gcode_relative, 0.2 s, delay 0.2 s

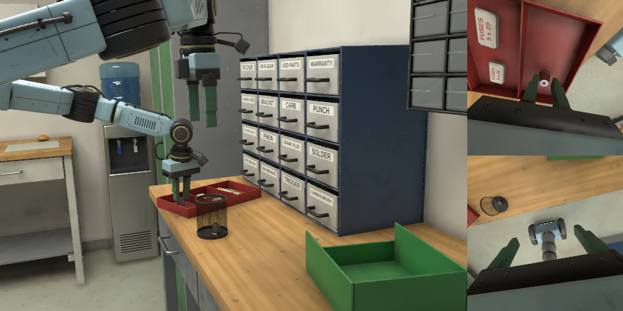R 482 -69 331, 0 0 -100, 0 -100 0, 110. L 534 423 38, -4 11 -99, -93 -37 0, 25. Camera 256 -906 420, 32 93 -19, 94 -33 -4

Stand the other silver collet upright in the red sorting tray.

T2 G91 G1 X1.0 Y-11.8 Z38.7 A-0.4 B-0.3 C0.0 S25.3
